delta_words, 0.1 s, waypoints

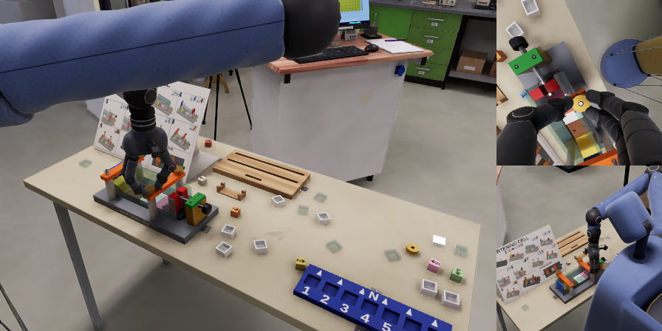R -254 592 835, -3 100 0, -88 -3 -47, 19, tips 0 -21 175, 15 19 177, -15 21 177. Base. Camera 727, 1 53 85, 100 -2 0

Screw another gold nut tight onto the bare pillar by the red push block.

R left 1 up 1 near 1 cw 44 close 15t500511496i500492497m500491497 B500500500
